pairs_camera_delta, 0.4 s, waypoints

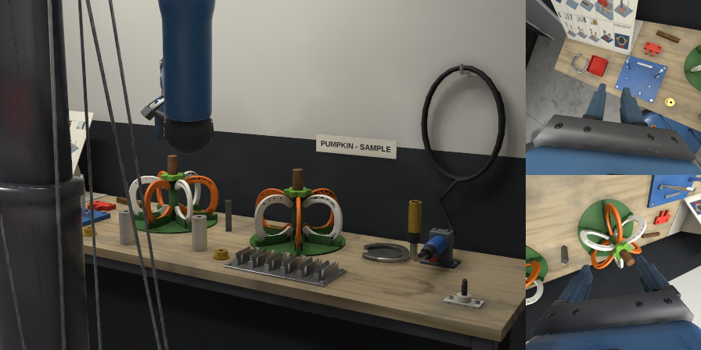R -221 -85 1880, -9 75 66, -84 -41 35, 80. L -623 -172 1905, -13 70 71, 90 39 -22, 28. Base. Camera 544, -1 -98 -21

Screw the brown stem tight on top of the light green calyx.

R: position x=+5 y=-2 z=-26 rotation rx=-1.2 ry=-8.9 rz=-7.9 | L: position x=+0 y=+0 z=+0 | base forward=+0 left=+0 turn_left=+0.0
